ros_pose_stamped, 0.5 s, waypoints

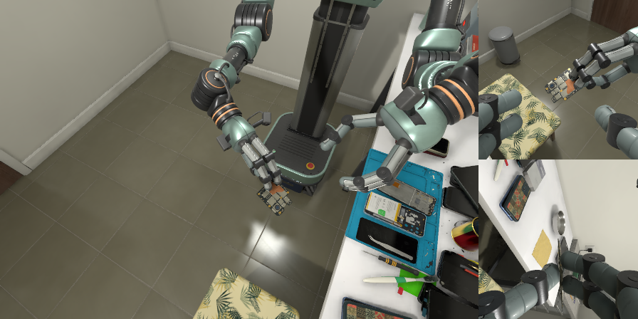R 760 74 1046, 43 83 -34, 19 28 94, 0, tips 0 -6 145, 12 10 146, -12 10 146. L 718 177 1134, 55 -58 -60, -75 -66 -5, 62, tips 0 41 146, 12 -39 146, -12 -39 147. Camera 982 143 1478, -47 -29 -84, -48 88 -4
right_pose: {position: {x: 0.7597, y: 0.0740, z: 1.0464}, orientation: {x: 0.211, y: 0.791, z: 0.560, w: 0.125}}
right_gripper: {position: 0.0000}
right_thumb: {thumb_x: 0.0000, thumb_y: -0.0058, thumb_z: 0.1449}
right_index: {index_x: 0.0115, index_y: 0.0097, index_z: 0.1458}
right_middle: {middle_x: -0.0115, middle_y: 0.0097, middle_z: 0.1458}
left_pose: {position: {x: 0.7175, y: 0.1766, z: 1.1340}, orientation: {x: 0.810, y: -0.376, z: 0.419, w: 0.165}}
left_gripper: {position: 0.0625}
left_thumb: {thumb_x: 0.0000, thumb_y: 0.0406, thumb_z: 0.1457}
left_index: {index_x: 0.0115, index_y: -0.0390, index_z: 0.1463}
left_middle: {middle_x: -0.0115, middle_y: -0.0389, middle_z: 0.1466}

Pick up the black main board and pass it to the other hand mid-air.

right_pose: {position: {x: 0.6402, y: 0.0892, z: 0.9954}, orientation: {x: 0.029, y: 0.785, z: 0.619, w: 0.010}}
right_thumb: {thumb_x: 0.0000, thumb_y: 0.0014, thumb_z: 0.1417}
right_index: {index_x: 0.0115, index_y: 0.0020, index_z: 0.1421}
right_middle: {middle_x: -0.0115, middle_y: 0.0011, middle_z: 0.1421}
left_pose: {position: {x: 0.6136, y: 0.1917, z: 1.0570}, orientation: {x: 0.733, y: -0.537, z: 0.363, w: 0.204}}
left_gripper: {position: 0.0630}
left_thumb: {thumb_x: 0.0000, thumb_y: 0.0402, thumb_z: 0.1456}
left_index: {index_x: 0.0115, index_y: -0.0393, index_z: 0.1464}
left_middle: {middle_x: -0.0115, middle_y: -0.0390, middle_z: 0.1465}
